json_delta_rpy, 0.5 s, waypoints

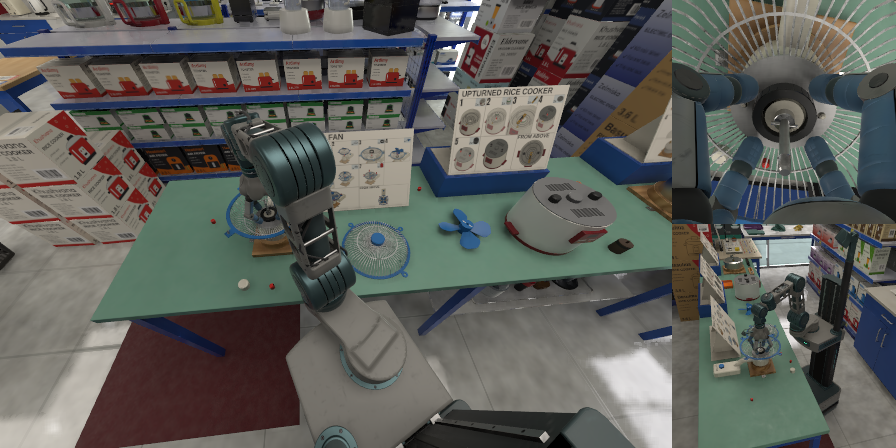R 547 90 1010, 0 0 -100, -84 -54 0, 63, tips 0 -41 157, 41 0 157, 0 41 157, -41 0 157. Base. Head -28 51. Camera 7 127 1550, 56 -30 -78, -47 -88 0

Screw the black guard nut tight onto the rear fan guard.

{"arm": {"position": {"x": -0.3, "y": -0.5, "z": -0.2}, "rotation": {"roll": 0.3, "pitch": 0.2, "yaw": 61.5}, "grip": 0.41, "thumb": {"thumb_x": 0.0, "thumb_y": -1.7, "thumb_z": 0.0}, "index": {"index_x": 2.3, "index_y": 0.0, "index_z": 0.0}, "middle": {"middle_x": 0.0, "middle_y": 2.3, "middle_z": 0.0}, "ring": {"ring_x": -2.2, "ring_y": 0.0, "ring_z": -0.1}}, "base": {"forward": 0.2, "left": 0.0, "turn_left": 0.0}, "head": {"pan": 0.1, "tilt": 0.0}}
